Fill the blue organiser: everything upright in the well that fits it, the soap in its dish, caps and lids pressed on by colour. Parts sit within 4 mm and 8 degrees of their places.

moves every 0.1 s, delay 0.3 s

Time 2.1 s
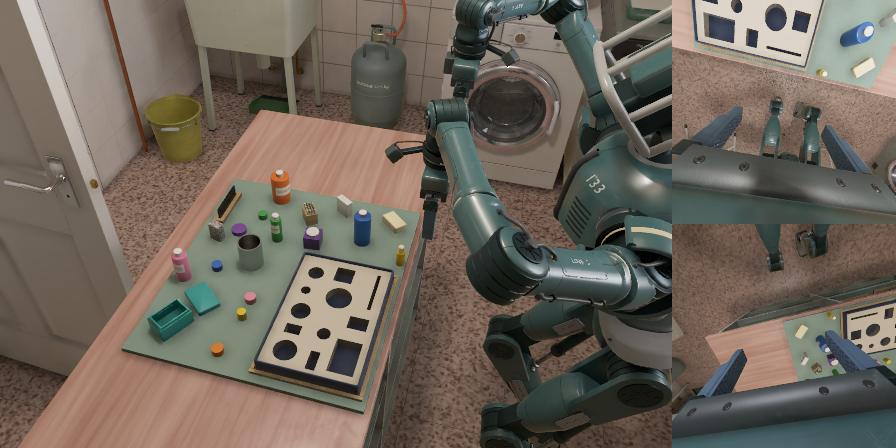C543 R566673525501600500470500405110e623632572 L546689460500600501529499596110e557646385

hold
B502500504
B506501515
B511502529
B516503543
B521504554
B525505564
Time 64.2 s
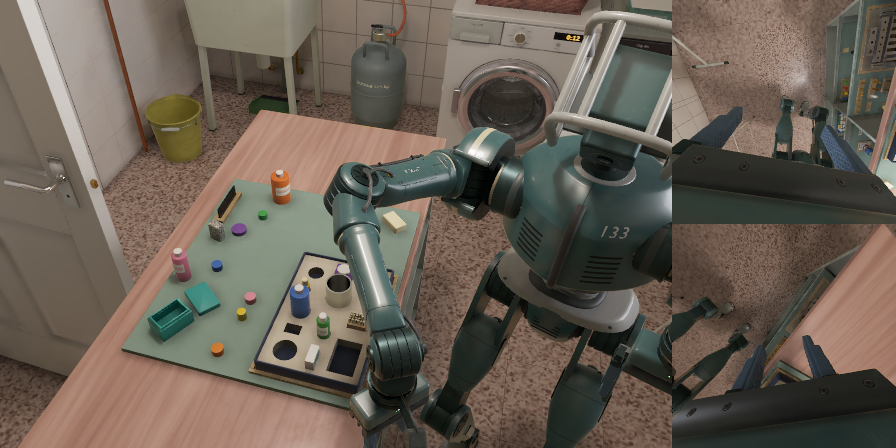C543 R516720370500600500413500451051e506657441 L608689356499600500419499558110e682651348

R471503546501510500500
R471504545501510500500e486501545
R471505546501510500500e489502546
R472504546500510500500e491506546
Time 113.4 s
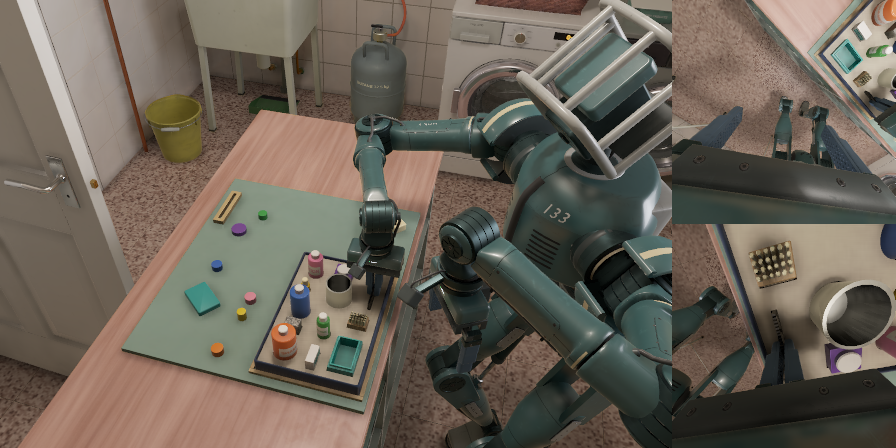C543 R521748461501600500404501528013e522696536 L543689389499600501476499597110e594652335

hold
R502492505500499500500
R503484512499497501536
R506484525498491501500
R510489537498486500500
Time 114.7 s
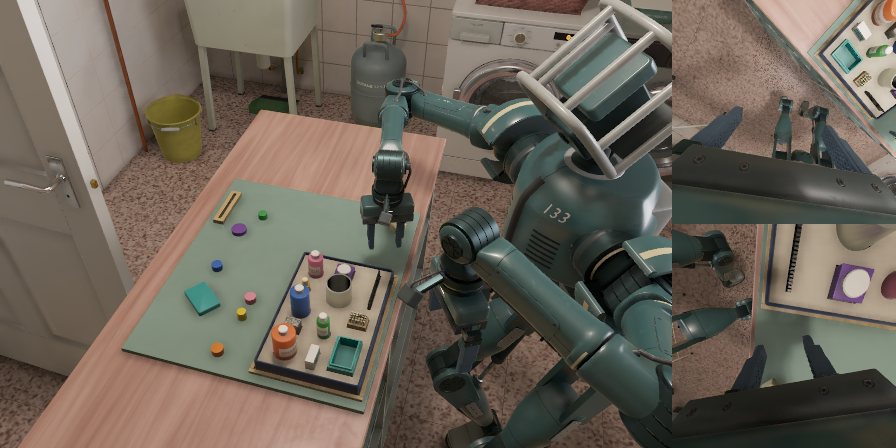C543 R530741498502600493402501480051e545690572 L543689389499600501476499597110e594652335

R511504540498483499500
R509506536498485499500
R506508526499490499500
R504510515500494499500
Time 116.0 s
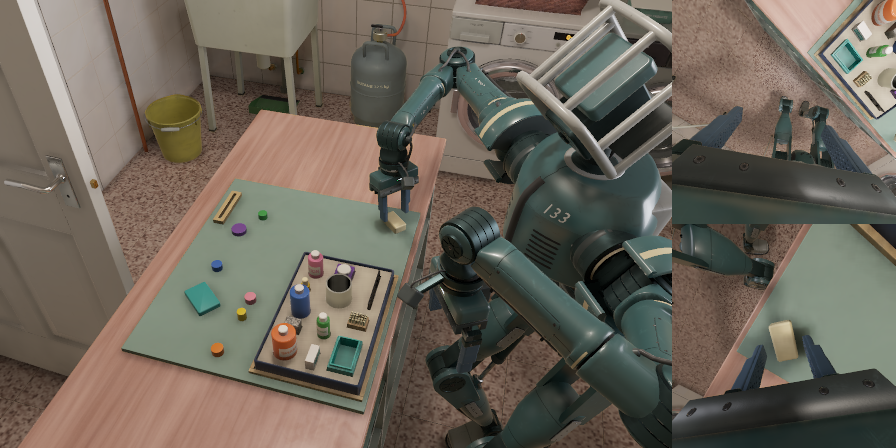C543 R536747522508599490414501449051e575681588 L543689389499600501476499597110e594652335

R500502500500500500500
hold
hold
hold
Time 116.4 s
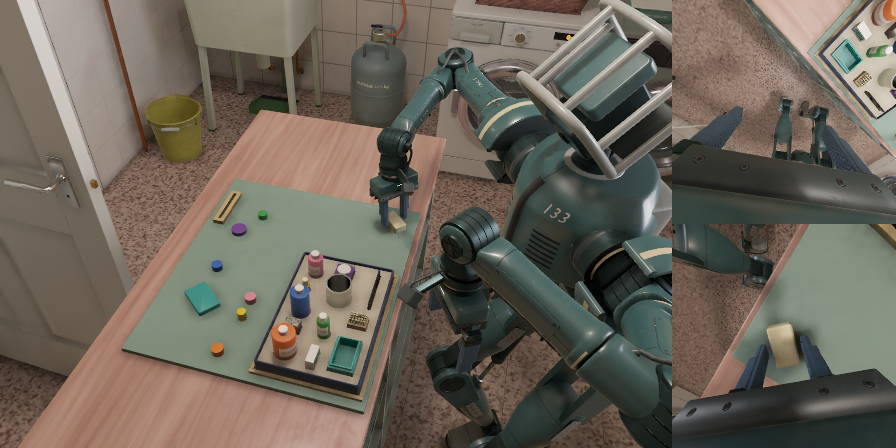C543 R536750522507599490414501449036e575681588 L543689389499600501476499597110e594652335

R500501500500500500494
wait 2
R500490498
R498479494
R494472483500503500500
R491472470500507500500
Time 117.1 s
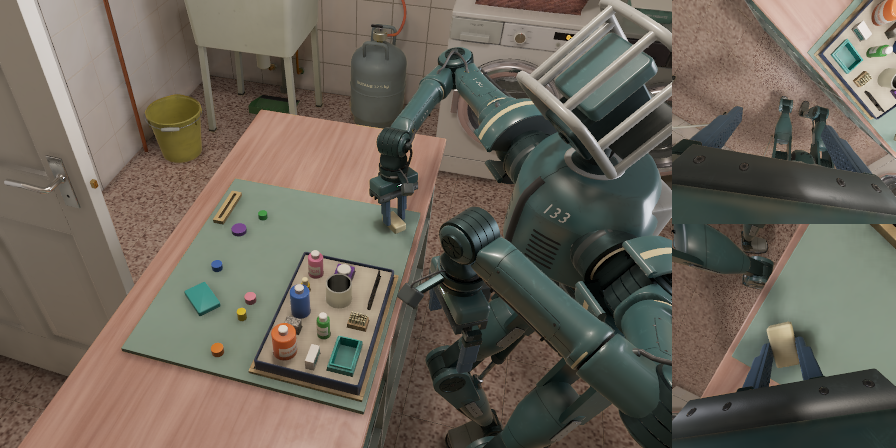C543 R536747521507599490414501449033e574681588 L543689389499600501476499597110e594652335

R488476459500509500500e453509482
R486482454500510500500
R485487451500511500500
R484491451499512500500
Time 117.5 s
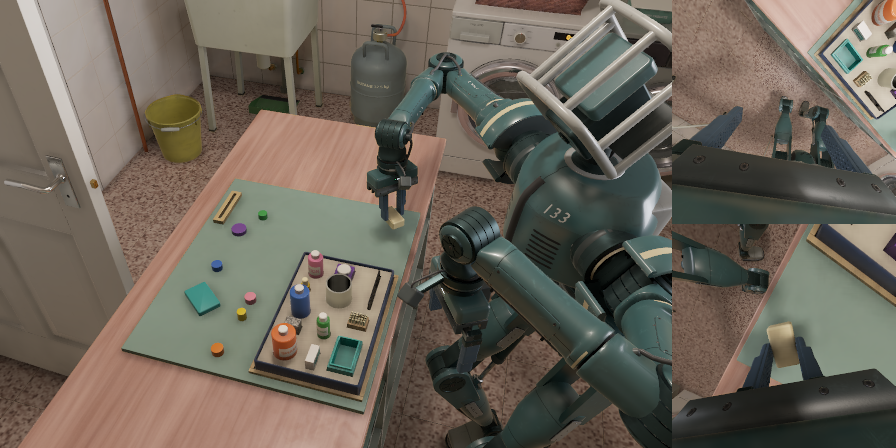C543 R532736507506599490409501458033e562684583 L543689389499600501476499597110e594651335

R484493450499512500500
R485494450499512500500e459502459
R485494450500512500500
R484494451500511501500
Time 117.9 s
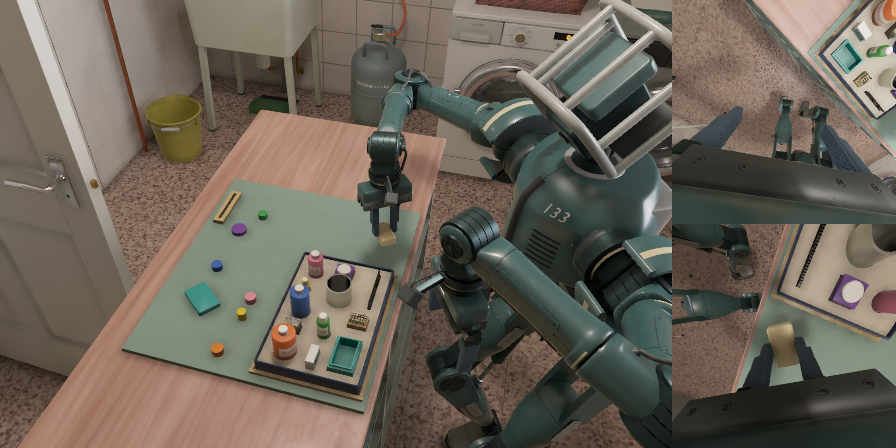C543 R526733488504599489404501472033e540688567 L543689389499600501476499597110e594651335

R484495450500511501500
R484495450499512500500
R485494450499512500500
R485494451499511501500
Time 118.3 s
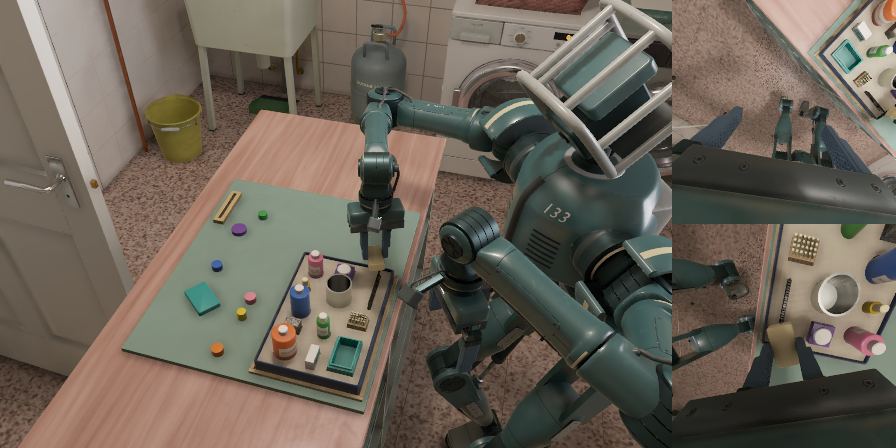C543 R518730464502599489400501491033e525688547 L543689389499600501476499597110e594651335

R484495451500511501500
R484497451500511500500
R484500450499511500500
R484504451499511501500
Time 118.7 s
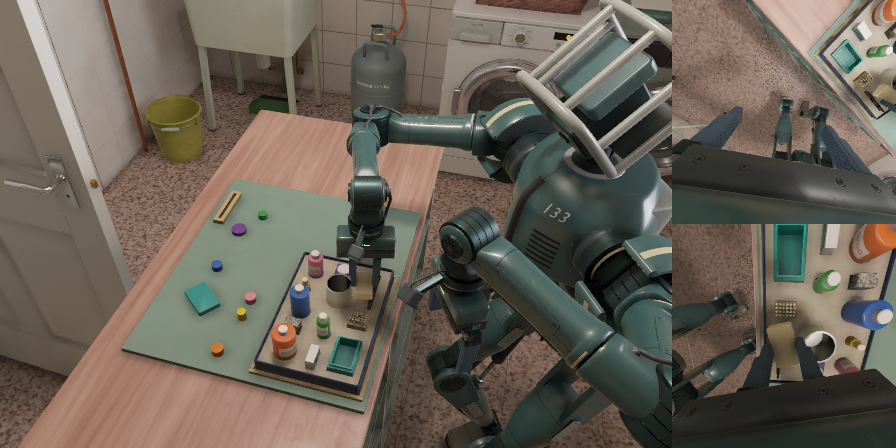C543 R512728442500599489400501509033e518686525 L543689389499600501476499597110e594651335

R486512458499510501500
R488519467499508501500
R493522481499505500500
R496519492500502500500
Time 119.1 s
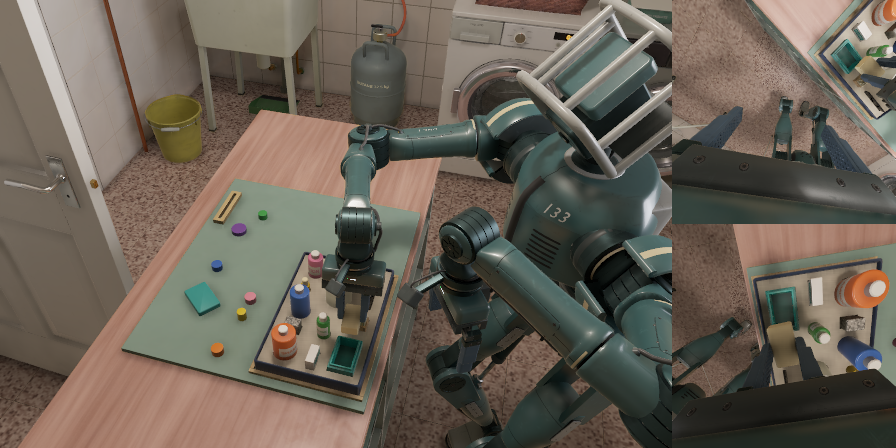C543 R506730425498599489403500522033e518686504 L543689389499600501476499597110e594651335

R498511499500501500500
hold
R500500501
hold
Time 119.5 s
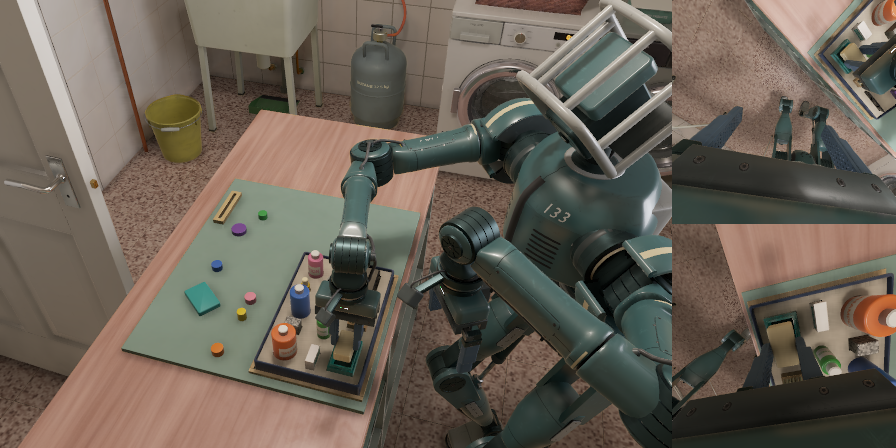C543 R504738419497599489404500527033e519689499 L543689389499600501476499597110e594651335

hold
R500501500
R500503500
R500505500
R501505500
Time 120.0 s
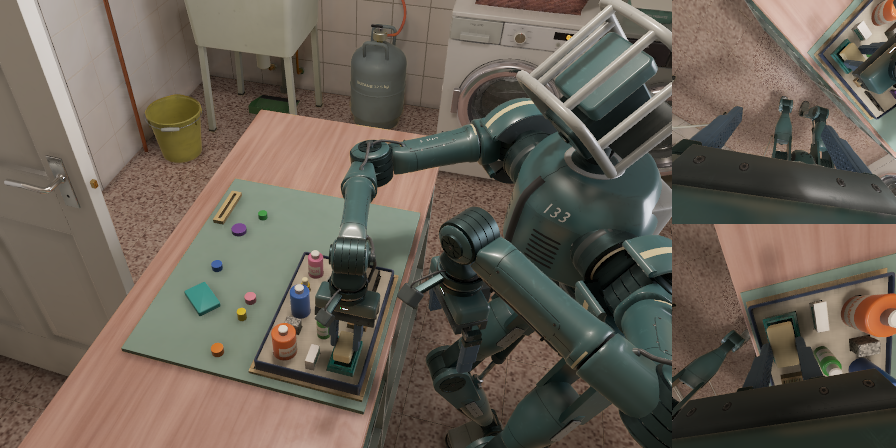C543 R504738419497599489404500527033e519689499 L543689389499600501476499597110e594651335

R501506500
R500506500
R499506501
R500505500
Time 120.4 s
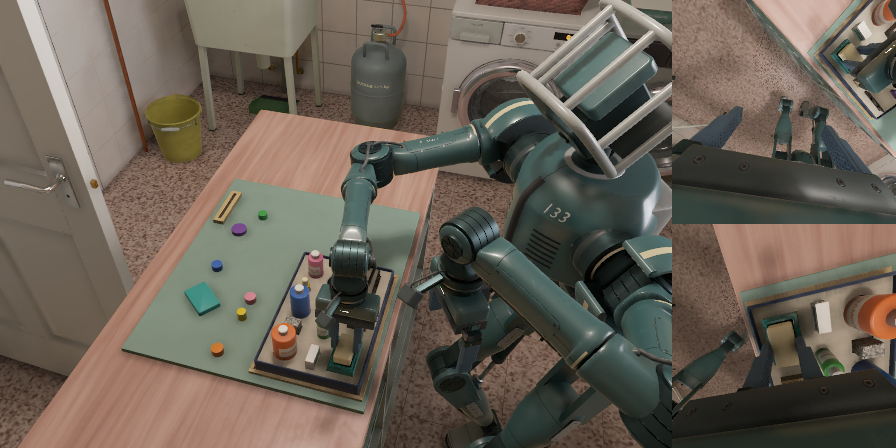C543 R505740419497599489404500527033e519690499 L543689389499600501476499597110e594651335

R500505500
hold
hold
hold
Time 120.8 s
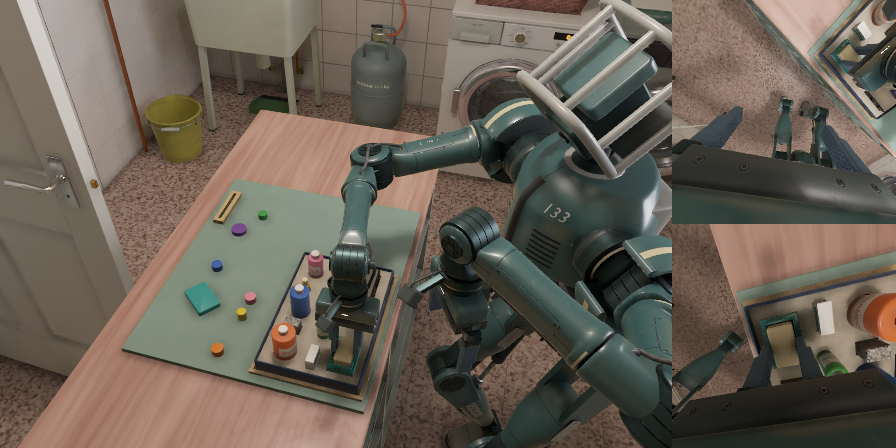C543 R505743419497599489404500527033e519691500 L543689389499600501476499597110e594651335

R500500500500500500511
hold
hold
hold
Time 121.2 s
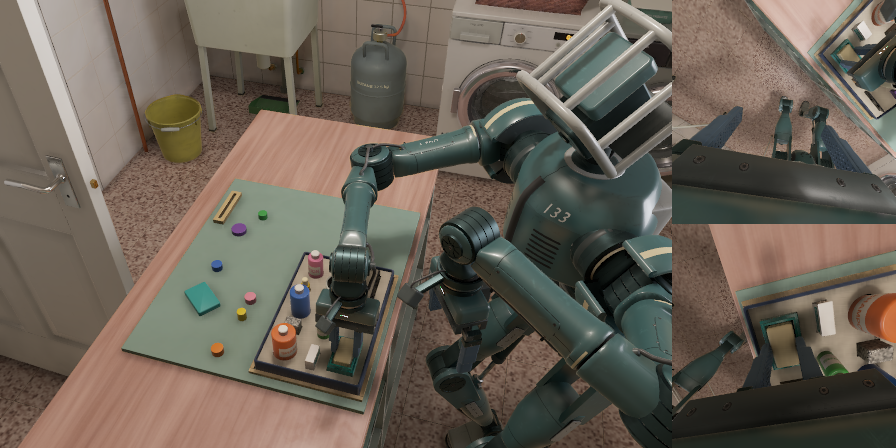C543 R505743419497599489404500527039e519691500 L543689389499600501476499597110e594651335

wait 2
R500492500
R500484500
R500481500
R501485500
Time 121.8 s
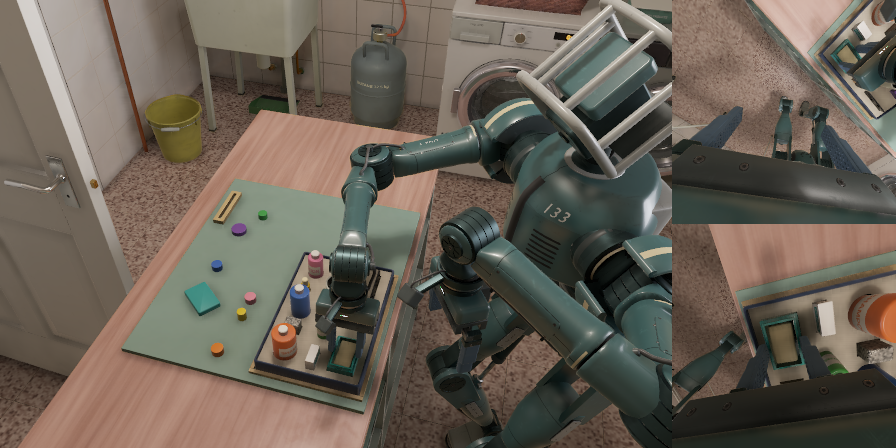C543 R505742420497599489404500527044e519691500 L543689389499600501476499597110e594651335

R500491500
hold
R500500500
hold
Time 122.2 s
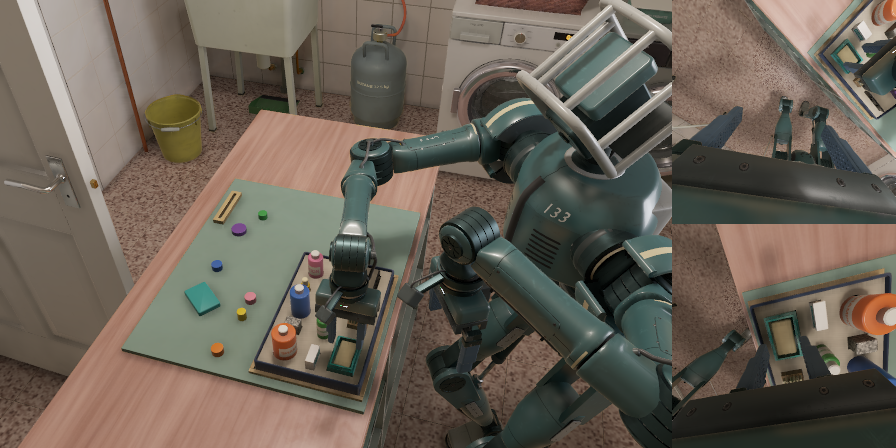C543 R505735419497599489404500527044e518688499 L543689389499600501476499597110e594651335

B500500501
B500500507
B500500517
B500500530
B500500542
B500500552
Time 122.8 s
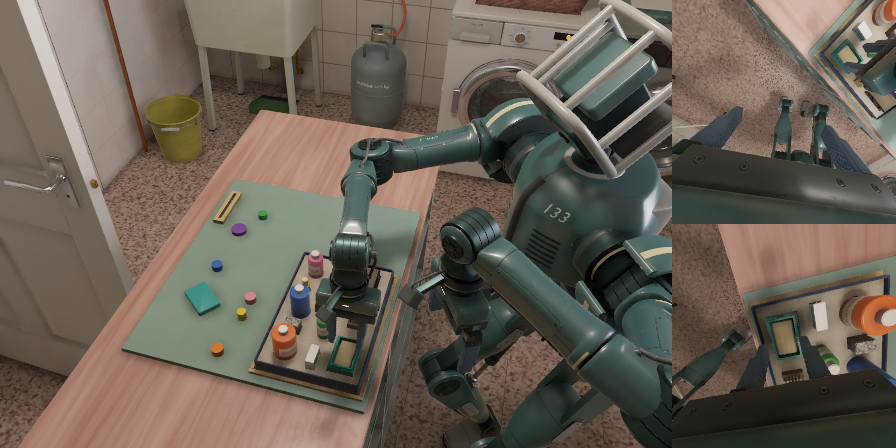C543 R505735418497599489403500526044e518688497 L544689388499600501475499597110e597651334

B500500561
B500500568
B500500573
B500500576
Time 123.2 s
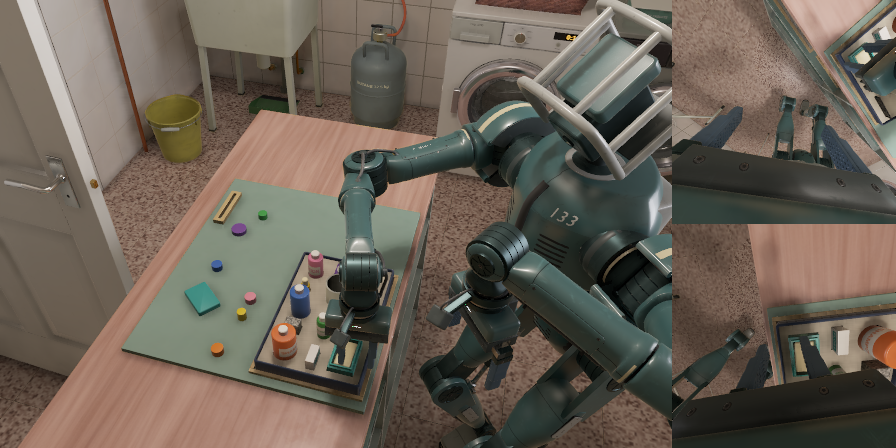C543 R513736400499599488401500510044e513688481 L557689377499600501460499592110e616651332

B500500576
B500500575
B500500572
B500500566
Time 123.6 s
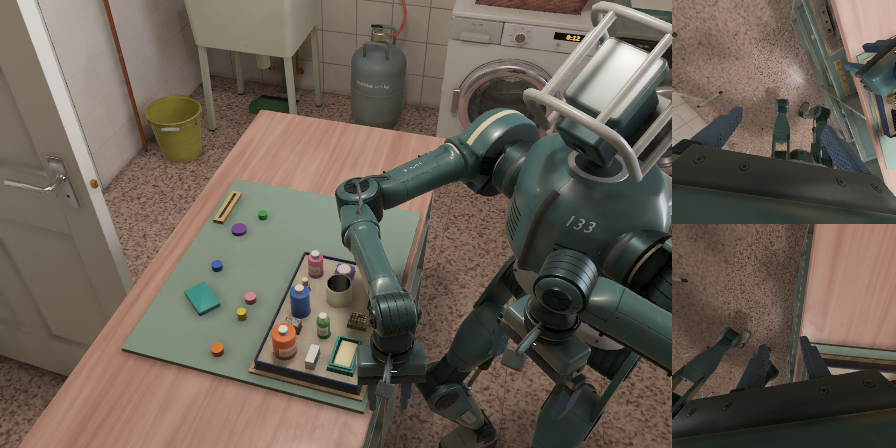C543 R527736380502599489400500490044e511688456 L574689366499600500443499582110e645651335

B500500559
B500500550
B500500539
B500500528
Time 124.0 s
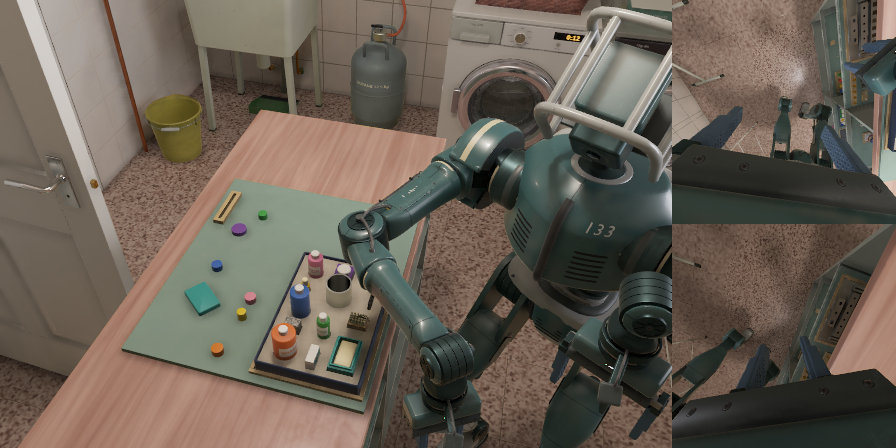C543 R546736362504599489405500470044e514688434 L595689358499600500427499568110e670651342

B500500516
hold
hold
hold
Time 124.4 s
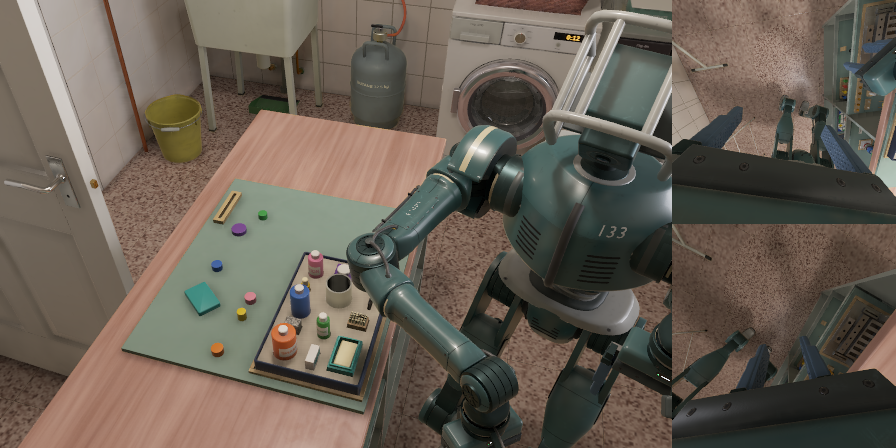C543 R558735355505599490409500459044e517688425 L607689356499600500420499559110e680651347

hold
hold
R492495505
R482491511500501500500
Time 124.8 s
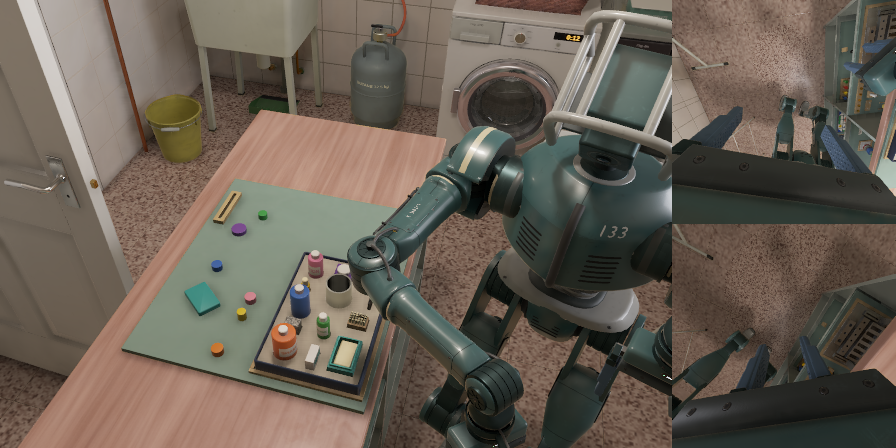C543 R557735355505599490409500459044e517688425 L607689356499600500420499559110e680651347

R469492519501504500500
R459497525501506500500
R453500529501507501500
R452502530502507501500
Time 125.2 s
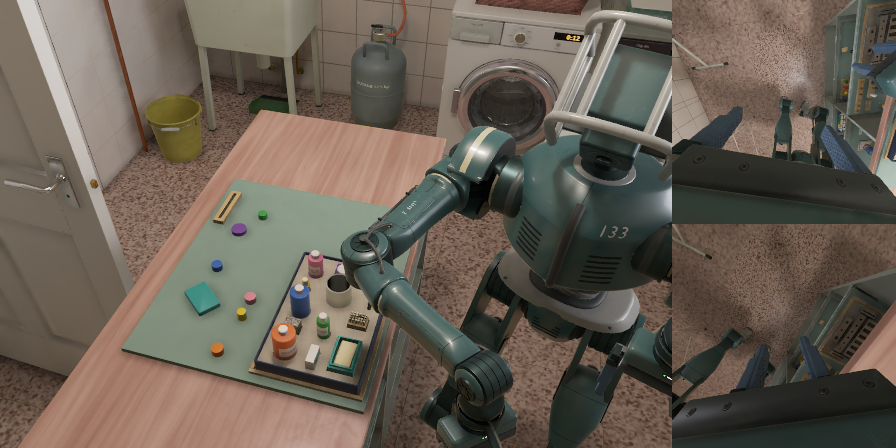C543 R550733359505599490408500462044e511687430 L607689356499600500420499559110e680651347

R452503530502508500500
R452503530502508500500
R452503530502507500500
R452503530502507501500
